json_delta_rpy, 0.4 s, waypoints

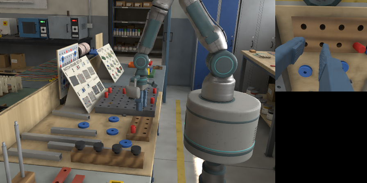R 384 133 107, 1 -1 -100, -4 100 -1, 34. Base. Camera -126 1266 598, 40 -86 -31, -90 -43 2

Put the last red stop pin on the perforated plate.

{"arm": {"position": {"x": -19.4, "y": 129.2, "z": -15.0}, "rotation": {"roll": 0.8, "pitch": 0.2, "yaw": 0.1}}, "base": {"forward": 0.0, "left": 0.1, "turn_left": 0.0}}
